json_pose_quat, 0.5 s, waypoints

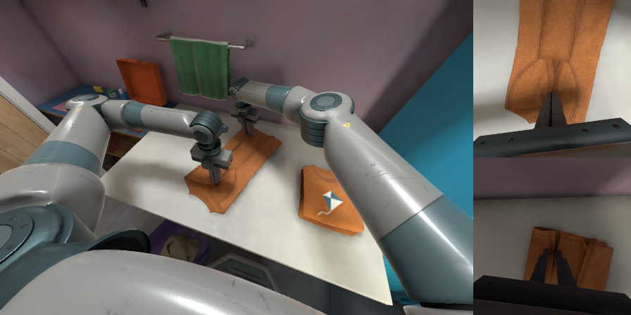R 732 155 23, 21 -12 -97, -24 -97 6, 20. L 421 205 33, 0 0 -100, -2 -100 0, 3. Base. Head 18 50. Camera 129 26 566, 61 20 -77, 31 -95 0
{"right": {"position": [0.732, 0.155, 0.023], "rotation": [0.046, 0.985, -0.118, 0.114], "gripper": 0.020}, "left": {"position": [0.421, 0.205, 0.033], "rotation": [0.002, 1.000, -0.011, -0.001], "gripper": 0.003}, "base": [0.000, 0.000, 0.000], "head": [0.312, 0.874]}

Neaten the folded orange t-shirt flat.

{"right": {"position": [0.734, 0.162, 0.022], "rotation": [0.047, 0.985, -0.118, 0.113], "gripper": 0.008}, "left": {"position": [0.421, 0.205, 0.032], "rotation": [0.001, 1.000, -0.011, -0.001], "gripper": 0.005}}
